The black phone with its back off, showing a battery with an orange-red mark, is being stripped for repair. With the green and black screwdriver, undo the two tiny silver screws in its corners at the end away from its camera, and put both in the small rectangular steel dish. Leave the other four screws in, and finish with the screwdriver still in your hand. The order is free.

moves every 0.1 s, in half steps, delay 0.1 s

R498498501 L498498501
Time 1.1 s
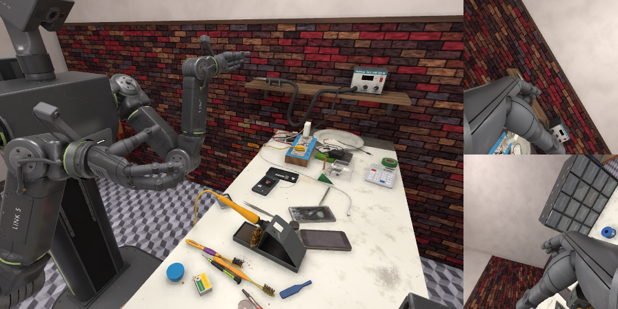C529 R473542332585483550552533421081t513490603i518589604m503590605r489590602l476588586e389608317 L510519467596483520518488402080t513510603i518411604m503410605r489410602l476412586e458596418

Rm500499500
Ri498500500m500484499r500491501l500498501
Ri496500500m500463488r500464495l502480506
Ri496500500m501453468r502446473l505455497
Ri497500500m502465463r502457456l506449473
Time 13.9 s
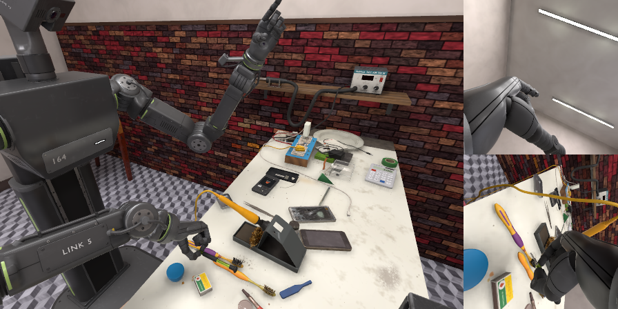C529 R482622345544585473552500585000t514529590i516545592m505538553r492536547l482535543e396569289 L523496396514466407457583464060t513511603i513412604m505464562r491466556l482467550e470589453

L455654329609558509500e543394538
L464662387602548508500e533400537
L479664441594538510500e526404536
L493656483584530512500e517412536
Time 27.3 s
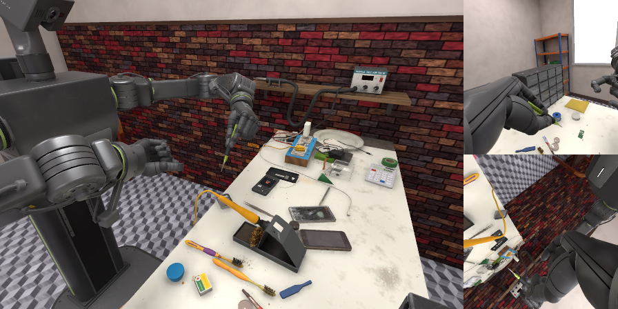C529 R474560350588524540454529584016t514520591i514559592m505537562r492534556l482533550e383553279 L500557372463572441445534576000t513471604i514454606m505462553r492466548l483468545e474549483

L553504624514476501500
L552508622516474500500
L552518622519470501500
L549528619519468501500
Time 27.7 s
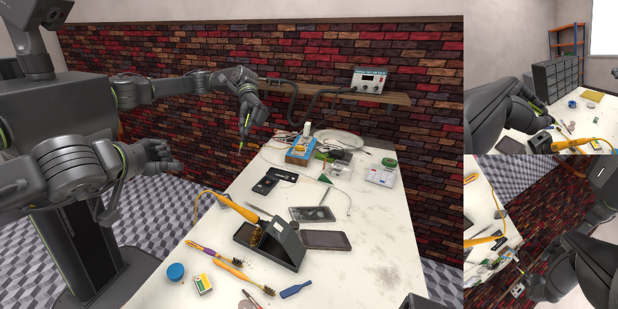C529 R474560350588524540454529584016t514520591i514559592m505537562r492534556l482533550e383553279 L510558392470576442435528570000t513471604i514454606m505462553r492466548l483468545e466548494

L546540614522464502500
L541552605523460501500
L534562593525458500500
L530570584525458500500
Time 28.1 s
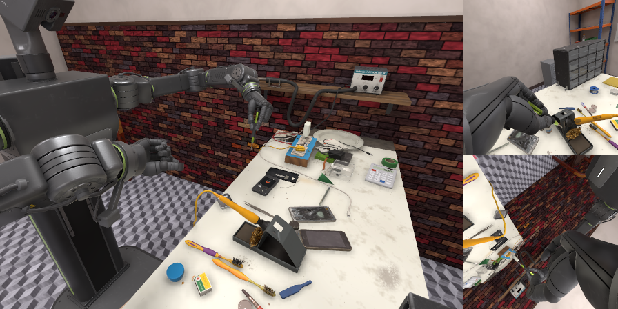C529 R474560350588524540454529584016t514520591i514559592m505537562r492534556l482533550e383553279 L518565412481582446422520559000t513471604i514454606m505462553r492466548l483468545e458547503

L526574577523458501500
L525576575524458503500
L524576574524456503500
L524576574526456502500
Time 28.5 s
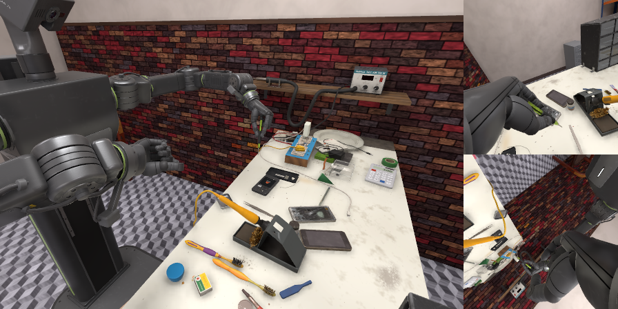C529 R474560350588524540454529584016t514520591i514559592m505537562r492534556l482533550e383553279 L523577425492589454410513541000t513471604i514454606m505462553r492466548l483468545e452547507

L526578573525456500500
L527580572525458500500
L527584572525458500500
L528588569525458500500
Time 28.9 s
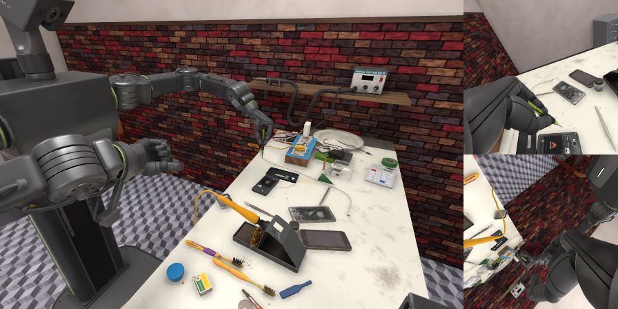C529 R474560350588524540454529584016t514520591i514559592m505537562r492534556l482533550e383553279 L528590438500594466402507519000t513471604i514454606m505462553r492466548l483468545e450548509

L525588564523460501500
L524586557521464500500
L520572546516470500500
L515558533513478500500
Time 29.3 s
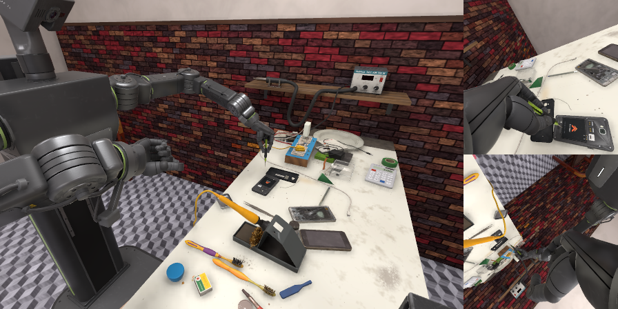C529 R474560350588524540454529584016t514520591i514559592m505537562r492534556l482533550e383553279 L533605449506598479400505497000t513471604i514454606m505462553r492466548l483468545e451550508

L508534519509486500500
L502516508
hold
hold
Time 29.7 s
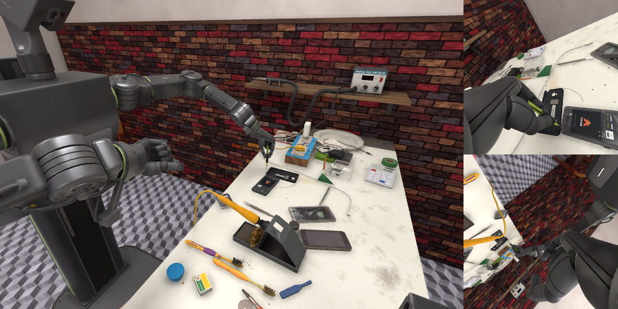C529 R474560350588524540454529584016t514520591i514559592m505537562r492534556l482533550e383553279 L536612454507599485401505488000t513471604i514454606m505462553r492466548l483468545e453551506

hold
L500498500500518500500
L500500500500538500500
L501502502500564500500
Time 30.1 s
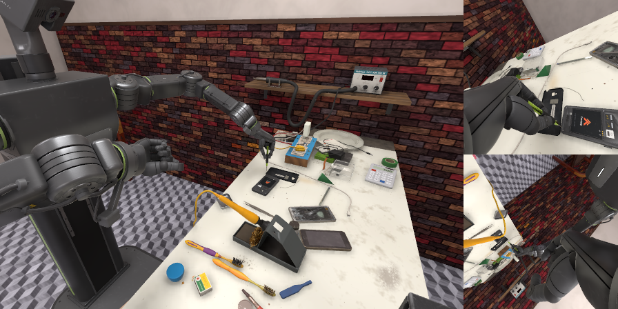C529 R474560350588524540454529584016t514520591i514559592m505537562r492534556l482533550e383553279 L536613454506599485400505492000t513471604i514454606m505462553r492466548l483468545e453551506

L501504502500582500500
L502504504500592500500
L506502503499598498500
L505500502498600496500
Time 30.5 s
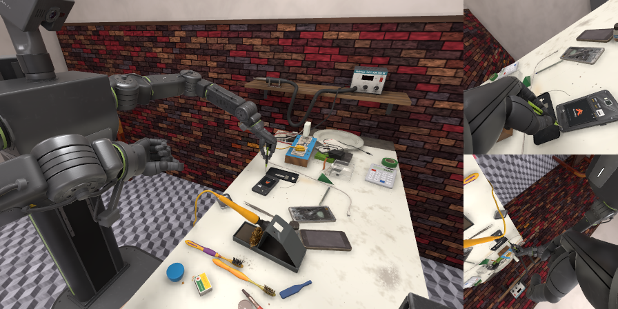C529 R474560350588524540454529584016t514520591i514559592m505537562r492534556l482533550e383553279 L536614455498599485407504536000t513471604i514454606m505462553r492466548l483468545e453551507

L506498499495600496500
L504500498495596496500
L503500496496588497500
L501500497498572496500
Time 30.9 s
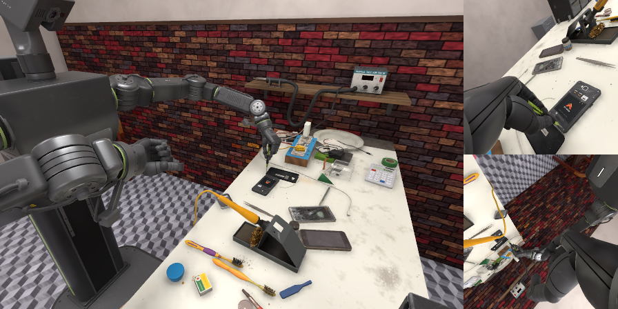C529 R474560350588524540454529584016t514520591i514559592m505537562r492534556l482533550e383553279 L537615455491599487439505579000t513471604i514454606m505462553r492466548l483468545e458555502

L498500496499554498500
L497498499500534500500
hold
hold
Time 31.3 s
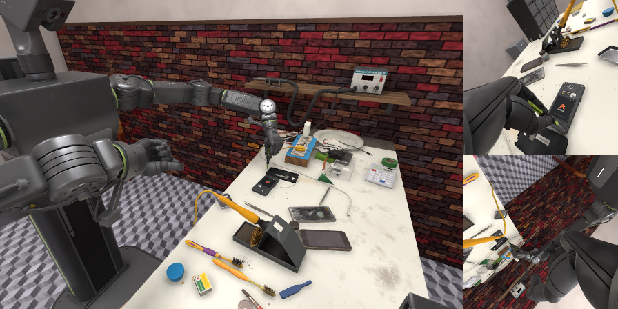C529 R474560350588524540454529584016t514520591i514559592m505537562r492534556l482533550e383553279 L537615455488599489465507593000t513471604i514454606m505462553r492466548l483468545e465559494

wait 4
L499498498
hold
hold
hold
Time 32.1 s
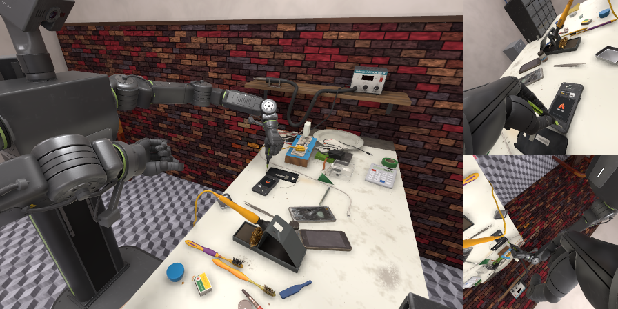C529 R474560350588524540454529584016t514520591i514559592m505537562r492534556l482533550e383553279 L537615455488599489466506594000t513471604i514454606m505462553r492466548l483468545e465559493

L498504501
L498510501
L500516500
L499516498
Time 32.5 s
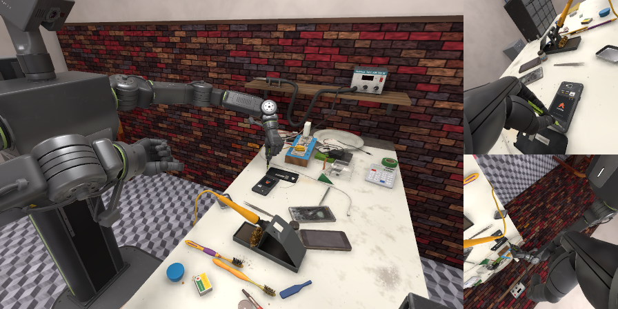C529 R474560350588524540454529584016t514520591i514559592m505537562r492534556l482533550e383553279 L537616455488599489466506594000t513471604i514454606m505462553r492466548l483468545e466559493

L499516498
L497512499
hold
L497502499
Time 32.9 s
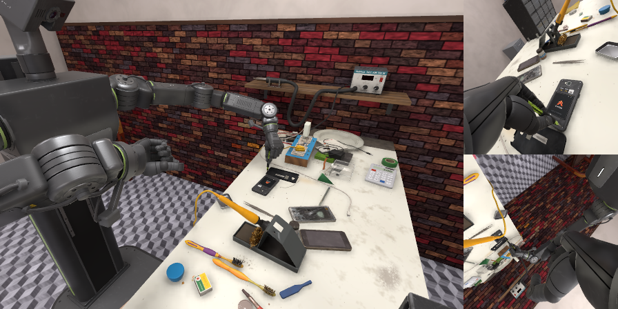C529 R474560350588524540454529584016t514520591i514559592m505537562r492534556l482533550e383553279 L538619455488599489466506594000t513471604i514454606m505462553r492466548l483468545e466561492

hold
hold
L497500499501474497500
L496500502501446497500e468476549
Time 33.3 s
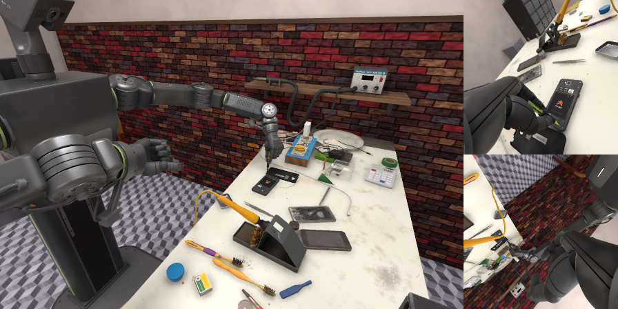C529 R474560350588524540454529584016t514520591i514559592m505537562r492534556l482533550e383553279 L538619455488599489466506594000t513471604i514454606m505462553r492466548l483468545e466561492

L496500505502414499500
L492502507500392500500
L491500505497388499500
L491500500496394497500
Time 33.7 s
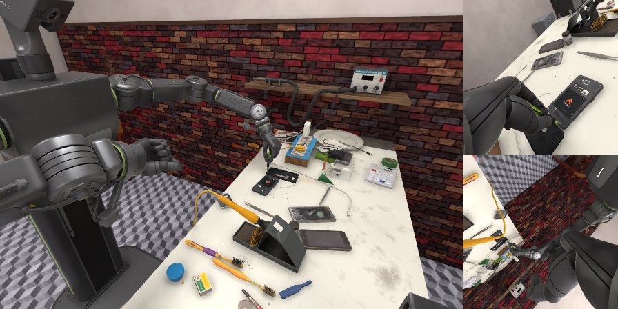C529 R474560350588524540454529584016t514520591i514559592m505537562r492534556l482533550e383553279 L538619456493599487427504568000t514471604i514454606m505462553r492466548l483468545e459556501

L491500496496402497500
L493500495496402497500
L494500497498398496500
L495500498498390496500
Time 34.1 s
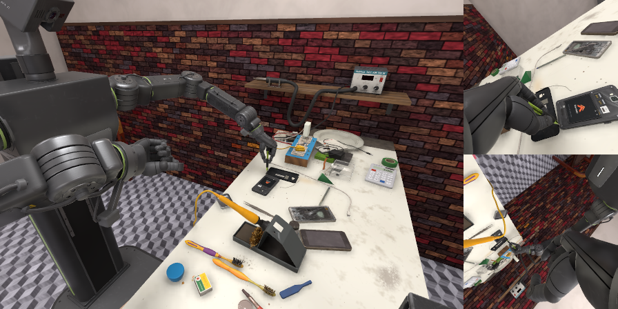C529 R474560350588524540454529584016t514520591i514559592m505537562r492534556l482533550e383553279 L536619456501599485402504518000t514471604i514454606m505462553r492466548l483468545e454552506

L496500497500378496500
L496500497500384496500
L496498497502406495500
L497500499501430497500e536514462
